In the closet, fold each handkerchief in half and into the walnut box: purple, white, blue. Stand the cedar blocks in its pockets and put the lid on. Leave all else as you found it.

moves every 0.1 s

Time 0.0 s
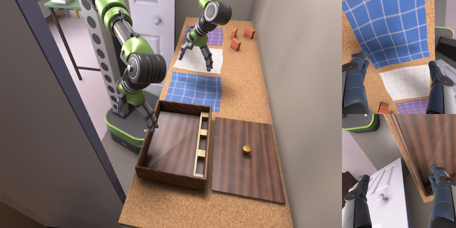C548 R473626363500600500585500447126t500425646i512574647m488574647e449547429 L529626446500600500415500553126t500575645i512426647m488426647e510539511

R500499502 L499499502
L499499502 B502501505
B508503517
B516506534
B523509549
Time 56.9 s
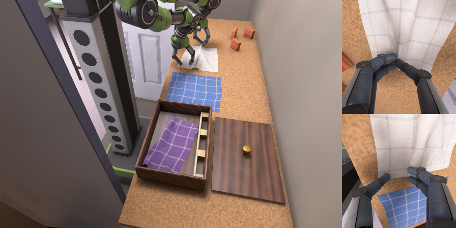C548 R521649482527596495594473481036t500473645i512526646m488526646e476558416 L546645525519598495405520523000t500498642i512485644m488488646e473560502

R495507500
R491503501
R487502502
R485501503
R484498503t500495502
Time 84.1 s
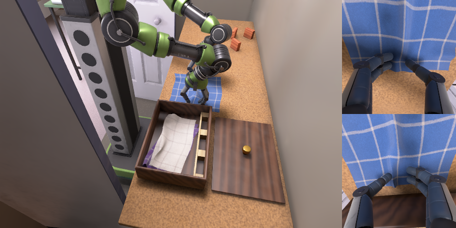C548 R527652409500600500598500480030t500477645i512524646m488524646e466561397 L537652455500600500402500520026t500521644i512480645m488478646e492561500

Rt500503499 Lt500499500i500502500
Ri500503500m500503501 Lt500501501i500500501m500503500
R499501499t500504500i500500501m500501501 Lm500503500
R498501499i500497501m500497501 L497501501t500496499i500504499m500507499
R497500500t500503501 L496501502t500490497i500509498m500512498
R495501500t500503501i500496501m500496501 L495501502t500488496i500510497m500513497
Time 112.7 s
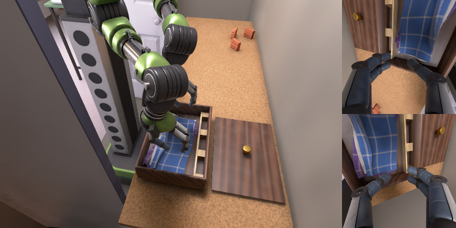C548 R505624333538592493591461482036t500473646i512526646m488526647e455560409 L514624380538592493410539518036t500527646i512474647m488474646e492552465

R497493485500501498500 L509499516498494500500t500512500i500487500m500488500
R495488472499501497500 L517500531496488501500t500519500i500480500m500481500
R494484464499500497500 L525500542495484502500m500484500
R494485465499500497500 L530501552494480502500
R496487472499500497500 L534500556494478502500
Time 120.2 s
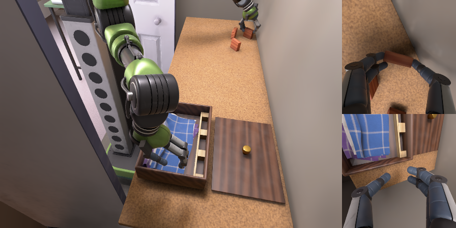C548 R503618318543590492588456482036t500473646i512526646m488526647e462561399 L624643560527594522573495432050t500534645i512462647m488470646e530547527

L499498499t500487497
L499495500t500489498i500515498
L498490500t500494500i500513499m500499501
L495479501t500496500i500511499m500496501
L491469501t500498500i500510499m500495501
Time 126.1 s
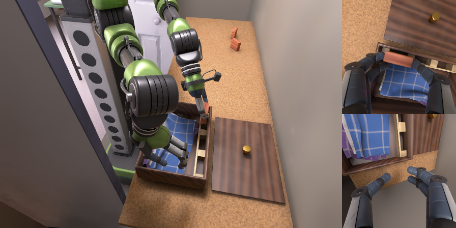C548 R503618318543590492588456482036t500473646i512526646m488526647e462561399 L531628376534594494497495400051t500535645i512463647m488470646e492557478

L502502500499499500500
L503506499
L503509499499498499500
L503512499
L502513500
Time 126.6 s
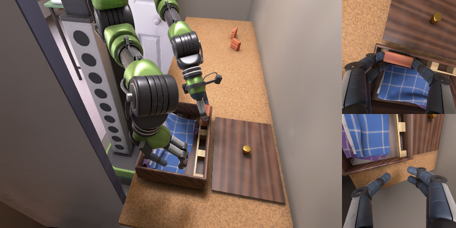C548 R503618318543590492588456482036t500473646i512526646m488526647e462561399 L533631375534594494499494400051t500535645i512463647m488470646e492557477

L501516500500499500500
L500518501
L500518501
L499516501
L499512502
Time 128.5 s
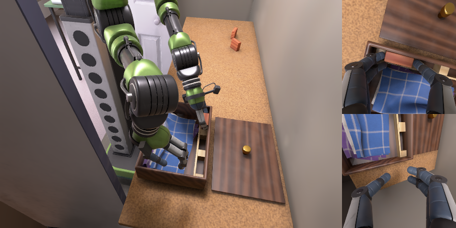C548 R503618318543590492588456482036t500473646i512526646m488526647e462561399 L533640374534594495500494400058t500539645i512462647m488466646e493555472

Li500493500
Li500492500
L500498503i500492499
L500494503i500491499
L499487503
L499478503i500492500
L499470502
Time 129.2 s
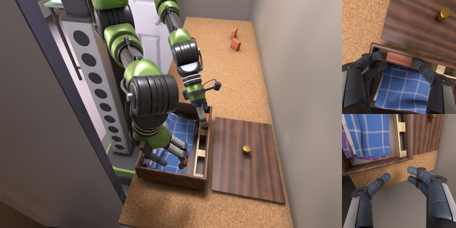C548 R503618318543590492588456482036t500473646i512526646m488526647e462561399 L533636375534594495499494400062t500539645i512454647m488466646e493556474

L499464501i500504500m500496500
L500465501i500508500
L500471501
L500480501
L499488501i500502500
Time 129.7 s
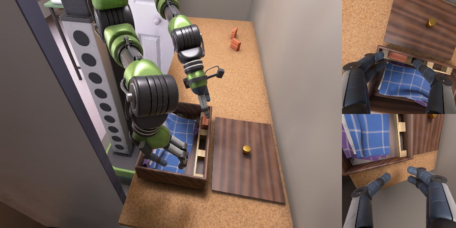C548 R503618318543590492588456482036t500473646i512526646m488526647e462561399 L533624375534594494499494400061t500539645i512461647m488462646e492557478

hold
hold
hold
B501500500
B508499500
B521498501
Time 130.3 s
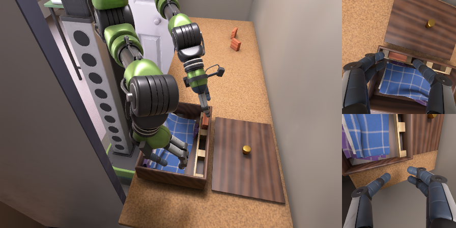C548 R503618317543590492588456482036t500473646i512526646m488526647e463561399 L533623375534594494499494400061t500539645i512461647m488462646e493557478

B531498501
B532498501
B524498501
hold
hold
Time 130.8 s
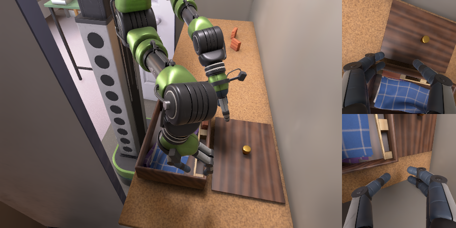C548 R519619313542590492589457482036t500473646i512526646m488526647e475561395 L549624371533594495500495400061t500539645i512461647m488462646e505557474

hold
L493497503
hold
hold
hold
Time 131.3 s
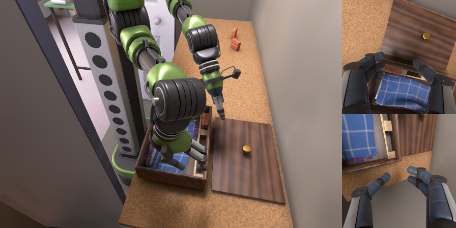C548 R515618314543590492588456482036t500473646i512526646m488526647e474561395 L545623372534594494500494400061t500539645i512461647m488462646e504557474

hold
hold
hold
hold
hold
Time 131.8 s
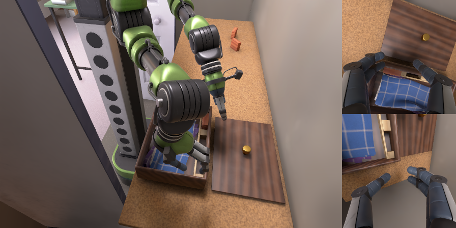C548 R516618314543590492588456482036t500473646i512526646m488526647e475561396 L546623372534594495500494400061t500539645i512461647m488462646e505557475

hold
L503500508t500506500i500495500m500494500
L505500519500501500500t500508500i500493500m500492500
L509500536
L513500550500502500500
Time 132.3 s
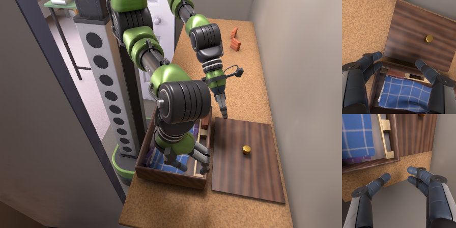C548 R516618314543590492588456482036t500473646i512526646m488526647e475561395 L548623376534594494499494400073t500546645i512456647m488456646e504558479

L516500561500502500500
L518500566501503500500
L519500568501503499500
L520501568501503499500
L520501568501503499500
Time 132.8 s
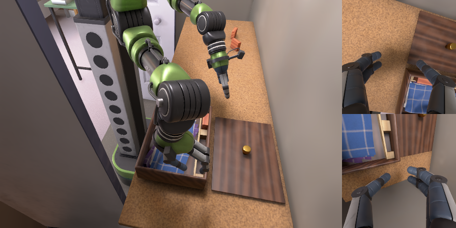C548 R516618314543590492588456482036t500473646i512526646m488526647e475561395 L555624403534594493495495400075t500547645i512454647m488455646e498561501

L520501568
L519501569501502500500
L519501569501502500500
L519500569501503499500
L519500569501503499500
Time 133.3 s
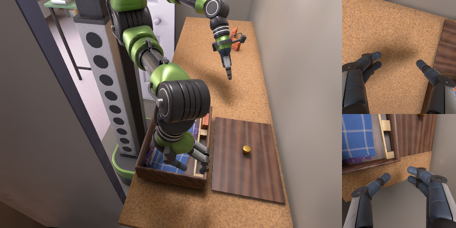C548 R516618314543590492588456482036t500473646i512526646m488526647e475561395 L563624432533594493491495400075t500547645i512454647m488455646e485560513

L519501569501503499500
L520501569501503499500
L520501568
L520501569501502500500
L520501569502502500500
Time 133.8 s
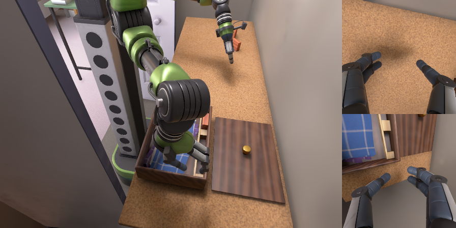C548 R516618314543590492588456482036t500473646i512526646m488526647e475561395 L572624461534594491487495401075t500547645i512454647m488455646e474558509

L520501569502503500500
L520501569502503500500
L521501569502503500500
L520502570502502500500
L520502570502502500500
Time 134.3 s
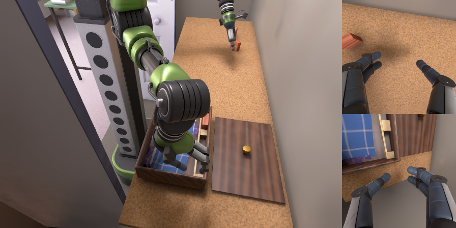C548 R516618314543590492588456482036t500473646i512526646m488526647e475561395 L580625489534594490483496402075t500547645i512454647m488455646e480560498

L520502571502502500500
L521501571502503500500
L520501571502503501500
L520501570502503501500
L520501570
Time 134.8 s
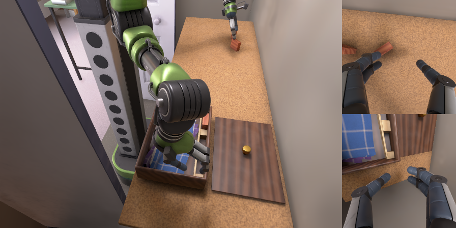C548 R516618314543590492588456482036t500473646i512526646m488526647e475561395 L588625518534593489478497402075t500547645i512454647m488455646e498561501

L520501570502502501500
L520500570502502501500
L519500569502503500500
L519501566502503501500
L517502561502503503500
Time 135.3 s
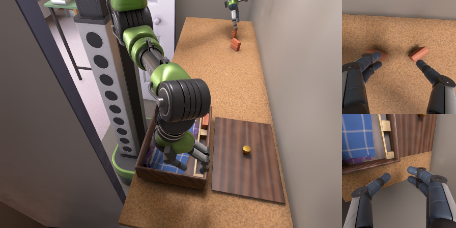C548 R516618314543590492588456482036t500473646i512526646m488526647e475561395 L597626547533594490475498403075t500547645i512454647m488455646e517558517

L515506549502502507500
L511510535503501511500
L506514519503500513500
L503515508504500513500
L500512502503500510500
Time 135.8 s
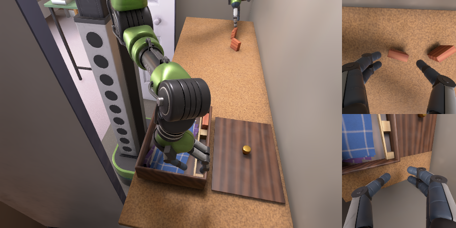C548 R516618314543590492588456482036t500473646i512526646m488526647e475561395 L601631562520598492473497404075t500547645i512454647m488455646e532550530

L499508500
L499504499
hold
L499500500
hold
hold
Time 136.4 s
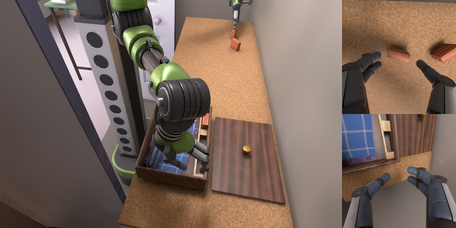C548 R516618314543590492588456482036t500473646i512526646m488526647e475561395 L601633562515599493473498404075t500547645i512454647m488455646e535548532

hold
hold
L499499499
L498499498
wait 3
L499502499500501501500
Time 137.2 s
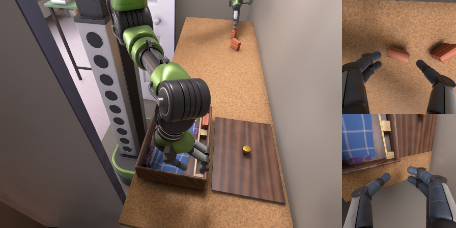C548 R516618314543590492588456482036t500473646i512526646m488526647e475561395 L601633561515599493473497404075t500547645i512454647m488455646e534548531

L499505499
L499510500500502500500
L498515500500503500500
L498517500
L499517500
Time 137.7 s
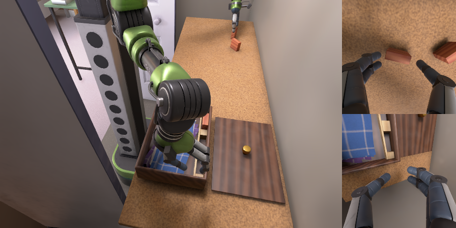C548 R516618314543590492588456482036t500473646i512526646m488526647e475561395 L601639561514599493470497405075t500547645i512454647m488455646e537546534

L499514499
L499509500
hold
hold
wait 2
Lt500492500i500508500m500509500
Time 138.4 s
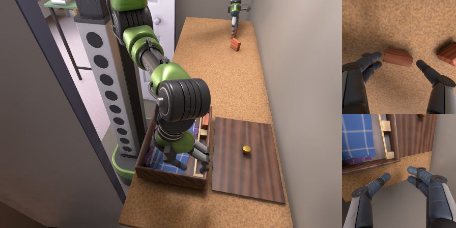C548 R516618314543590492588456482036t500473646i512526646m488526647e475561395 L601642561514599493470497405075t500547645i512454647m488455646e540544536

Lt500488500i500512500m500512500
Lt500497500i500502500m500502500
Lt500495500i500504500m500504500
Lt500489498i500509499m500509499
Lt500482496i500514498m500515498
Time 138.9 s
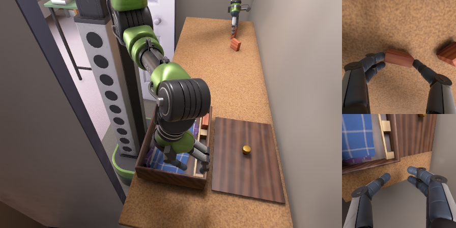C548 R516618314543590492588456482036t500473646i512526646m488526647e475561395 L601642561514599493470497405055t500536645i512463647m488465646e540544536

Lt500499500i500501500m500500501
Lt500496500i500508499m500499500
L499497500t500491499i500513498m500502500
L499494500500500499500t500489498m500505499
L499488500500500497500t500489498i500514498m500506499
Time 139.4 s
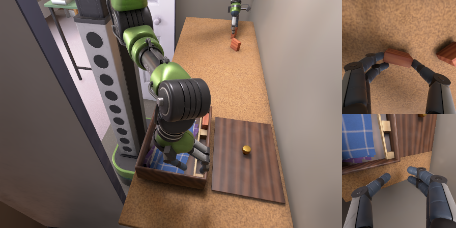C548 R516618314543590492588456482036t500473646i512526646m488526647e475561395 L601642561514599493470497405049t500533645i512462647m488472646e540544535

L498481499499500493500t500491499i500511499m500502500
L497473499497500488500t500494499i500510499m500499500
L497468499496500482500t500496500i500509499m500497501
L495466497496500480500t500498500i500508499m500496501
L493469491496500481500t500498500i500507499m500496500
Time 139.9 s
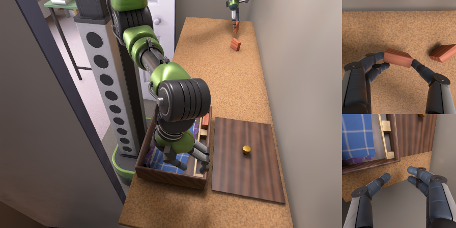C548 R516618314543590492588456482036t500473646i512526646m488526647e475561395 L600631561531594490470499405050t500534645i512462647m488472646e527552529

L490474479497500485500t500498500m500497500
R499500500 L486482464497499491500
L482488450t500495499i500509499m500501500
L478493441499498500500t500493499i500510499m500503500
L476496436500498502500t500492499
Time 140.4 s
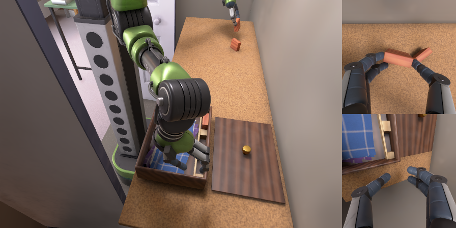C548 R516618314543590492588456482036t500473646i512526646m488526647e475561395 L595624546543589488471500404051t500534645i512462647m488470646e512559514

L475497434500498503500t500493499
L475498434500498503500t500495499i500508499m500500499
L476498434499498504500t500496499i500507499m500498500
L476498435499497504500t500497499
L476498435499497503500t500498500i500506500m500497501
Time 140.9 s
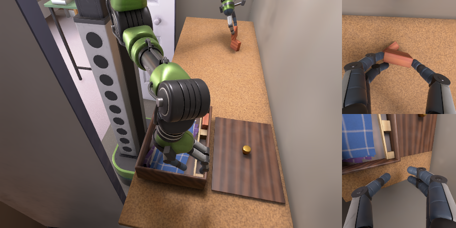C548 R516618314543590492588456482036t500473646i512526646m488526647e475561395 L586623518538592490475499403051t500534645i512462647m488471646e494561499

L475498435499498503500t500496499i500509499m500499500
L475498435499498503500t500493499i500510499m500502500
L475497435499498504500t500492499i500510499
L475498435500498504500
L476498435500498503500t500494499i500509499
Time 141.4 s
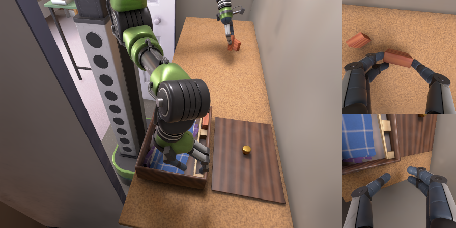C548 R516618314543590492588456482036t500473646i512526646m488526647e475561395 L576622490533594491479499402050t500534645i512462647m488471646e477559498

L476498435499498503500t500496499i500508499m500499500
L476498435499498503500t500497500i500507499m500498500
L476498434499498503500t500497500
L476498434499498503500
L476498434499498504500t500495499i500508499
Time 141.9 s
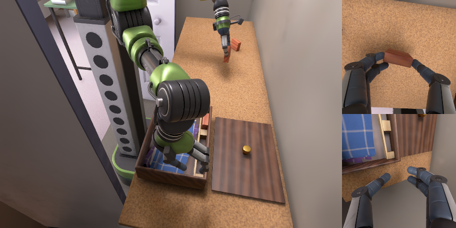C548 R516618314543590492588456482036t500473646i512526646m488526647e475561395 L566621463529596493482499402052t500535646i512462647m488470646e471557509

L476498434499497504500t500494499i500509499m500501500
L476498434499497504500
L476498434499498504500
L476498434499498504500i500508499
L476497433499498504500
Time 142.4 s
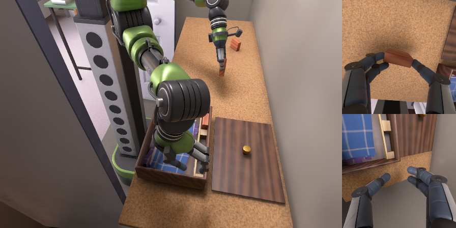C548 R516618314543590492588456482036t500473646i512526646m488526647e475561395 L556621435523597495486498401051t500534645i512462647m488471646e483559515

L476498433500498504500t500495499
L477497433500498503500i500507499m500499500
L476497433500497504500t500496499
L476497434499497504500
L476497434499497504500t500495500i500509499
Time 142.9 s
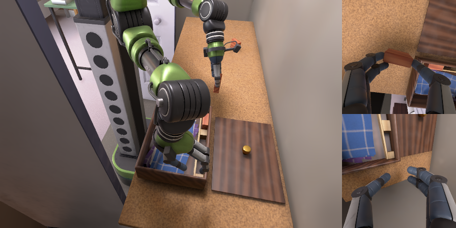C548 R516618314543590492588456482036t500473646i512526646m488526647e475561395 L546620407519598496490498401051t500534645i512462647m488470646e497561502

L476497435500498504500t500494500i500510499m500501500
L475497435500498504500t500493499m500502500
L475497435500498504500i500509499
L475497435500498504500t500495499i500508499m500501500
L476497436500497504500t500496499i500507499m500499500
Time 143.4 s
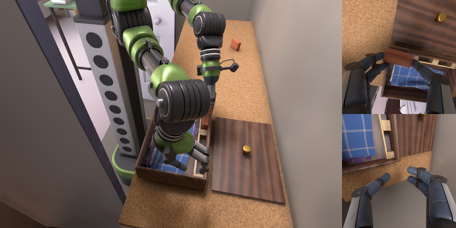C548 R516618314543590492588456482036t500473646i512526646m488526647e475561395 L536620379513599498494498400050t500534645i512462647m488472646e504558480

L476497437500497503500t500497500m500498500
L478501443t500498500i500506499m500497500
L482506452499498500500t500497500i500507499m500498500
L487513466499499498500t500495499i500508499m500501500
L492519481498499497500t500493499i500509499m500502500
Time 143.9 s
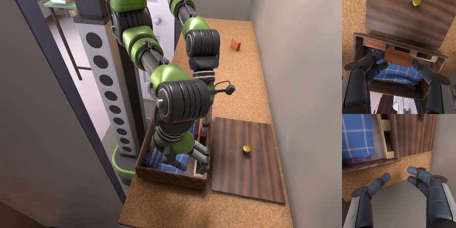C548 R516618314543590492588456482036t500473646i512526646m488526647e475561396 L528622355511599499497499400052t500535646i512463647m488469646e506550457

L496519492498500496500t500492499i500510499m500503500
L498514498t500493499
L499507500t500494499i500508499m500501500
L500503501t500496499i500507499m500498500
Lt500497499m500497500
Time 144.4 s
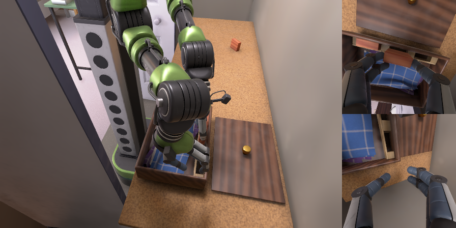C548 R516618314543590492588456482036t500473646i512526646m488526647e475561396 L528627353515599497497498400050t500534645i512462647m488472646e506548454

Lt500498499i500506499
Lt500497500i500507499
Lt500494499i500509499m500502500
Lt500490499i500511499m500504500
Lm500504499
Lt500492499i500510499
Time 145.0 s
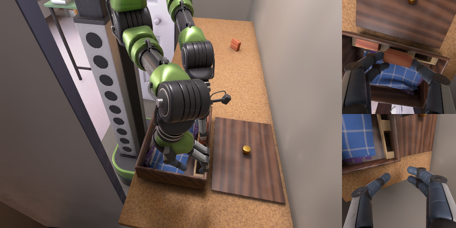C548 R516618314543590492588456482036t500473646i512526646m488526647e475561396 L528627353515599497497497400049t500533645i512462647m488473646e506548454

Lt500495499i500509499m500499500
Lt500497500i500508499m500497501
Lt500498500i500507499m500496501
L499499502t500498500
Lm500498500
hold
L500499502t500495499i500508499m500501500
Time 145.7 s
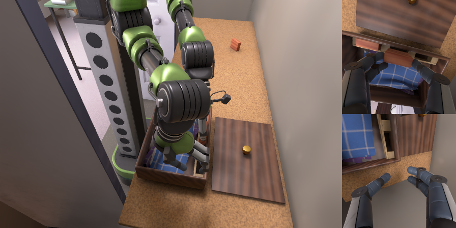C548 R516618314543590492588456482036t500473646i512526646m488526647e475561396 L528627353515599497497497400051t500534646i512462647m488470646e506548454

Lt500494499i500509499
Lm500502500
Li500508499
L499500501t500495499
L500501501500500499500t500496499i500507499m500499500
L501503500t500497499
L502506499
L502509499499500499500t500496500i500508499
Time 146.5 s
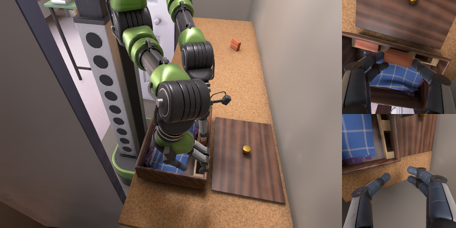C548 R516618314543590492588456482036t500473646i512526646m488526647e475561396 L528628353515599497497498400051t500535645i512462647m488470646e506548454

L502512500t500493499i500509499m500501500
L501514501t500492499i500510499m500502500
L500515501
L500517501t500494499i500509499
L499517501t500495499i500508499m500499500
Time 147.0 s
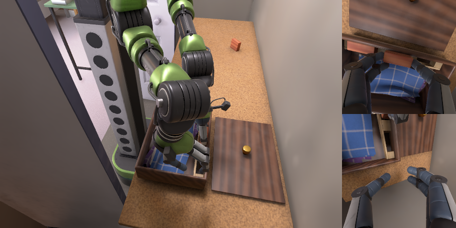C548 R516618314543590492588456482036t500473646i512526646m488526647e475561396 L529635353516599497497497400050t500534645i512462647m488472646e506546450

L499517501t500497500i500507499m500498500
L499512501
L500508501t500497500m500498500
Lt500496499i500508499m500499500
L500501501t500494499m500501500
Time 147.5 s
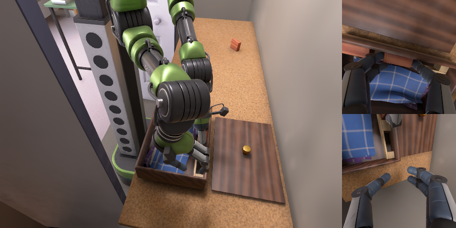C548 R516618314543590492588456482036t500473646i512526646m488526647e475561396 L529640353516599497497497400052t500535646i512463647m488470646e507543446

Lt500493499i500509499
Lm500502500
hold
Lt500495499i500508499
Lt500497500i500504500m500499500
Lt500500501i500501500m500499500
Lt500502500i500499500m500498500
Lt500503500i500497500m500497500
Lt500504499i500496500m500495500
Lt500504500i500496500m500492500
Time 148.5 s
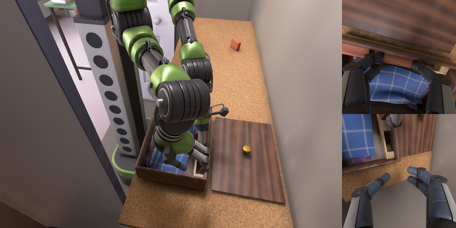C548 R516618314543590492588456482036t500473646i512526646m488526647e475561396 L529640353516599496497497400057t500538646i512459647m488468646e507543446

Lt500503500i500499500m500493500
Li500502500m500495500
hold
hold
L499496501
L499493502i500501500
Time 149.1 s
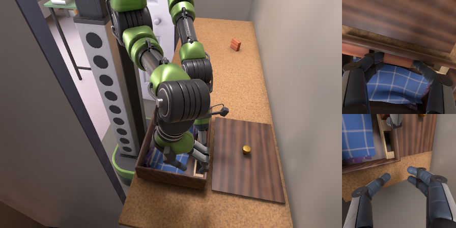C548 R516618314543590492588456482036t500473646i512526646m488526647e475561396 L529640353516599496497497400063t500540646i512460647m488461646e507543446

L499486502
L499478501
L499470501
L499464501
L499465502
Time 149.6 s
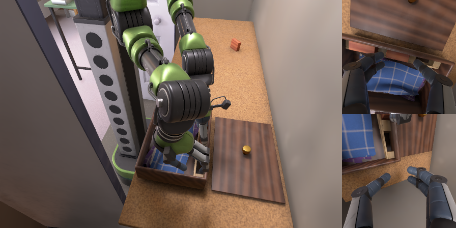C548 R516618314543590492588456482036t500473646i512526646m488526647e475561396 L529631353516599496497497400063t500540646i512460647m488461646e506547453

L500471501
L500481502
L500489501
hold
hold
